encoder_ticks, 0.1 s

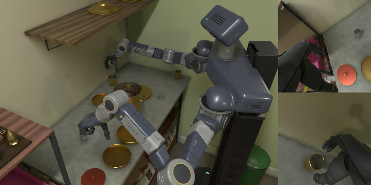R joints 50 74 -62 50 44 -67 27, 651 -504 144, -1 1 -100, 85 -53 -1, 67, tips 15 7 124, 24 88 126, 7 88 125, -10 40 66, -22 39 59. L joints 58 85 -61 94 75 -84 18, 539 264 289, 0 0 -100, -97 25 0, 87, tips 15 4 125, 24 -98 126, 6 -98 125, -10 -40 66, -21 -39 60. Torso joints 524. Base. Camera 279 904 970, 10 -81 -58, -99 -12 -1
2618,2894,1340,2615,2551,1291,2360,67,15,7,124,24,88,126,7,88,125,-10,40,66,-22,39,59,2704,3021,1354,3117,2902,1093,2248,87,15,4,125,24,-98,126,6,-98,125,-10,-40,66,-21,-39,60,524,0,0,2048

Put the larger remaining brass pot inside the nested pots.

2601,2886,1326,2530,2565,1364,2319,70,15,4,124,24,89,126,7,89,125,-10,40,67,-21,39,59,2704,3020,1354,3118,2903,1093,2248,88,15,5,125,24,-98,126,6,-98,125,-10,-40,66,-21,-39,60,524,0,0,2048
